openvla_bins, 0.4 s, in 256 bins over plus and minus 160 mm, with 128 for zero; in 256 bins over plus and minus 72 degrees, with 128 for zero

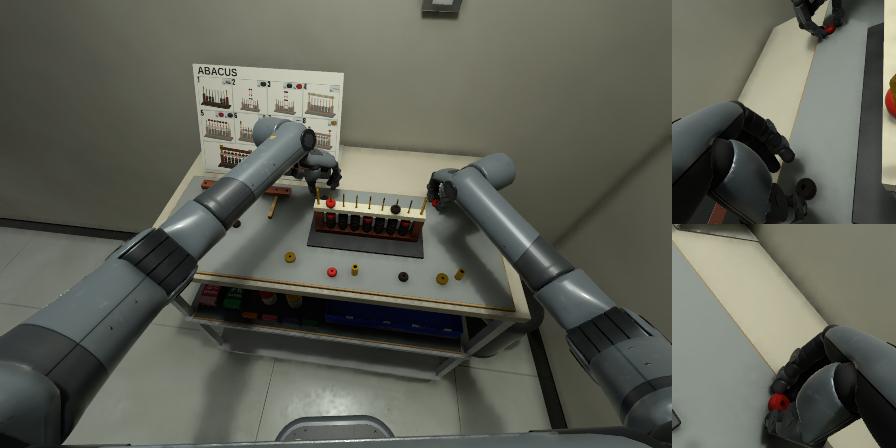R 278 -63 818, 1 61 79, -22 -77 59, 16, tips 17 30 124, 25 62 125, 6 63 125, -13 41 60. L -34 -99 801, -1 62 79, -84 43 -34, 35, tips 16 -21 124, 26 -72 125, 6 -72 124, -13 -40 67. Camera 635, 0 -62 -79

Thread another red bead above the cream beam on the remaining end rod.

126 119 113 128 129 129 2 128 128 128 128 128 128 128 128 128 128 128 128 128 129 129 128 128 128 93 128 128 128 128 128 128 128 128 128 128 128 128
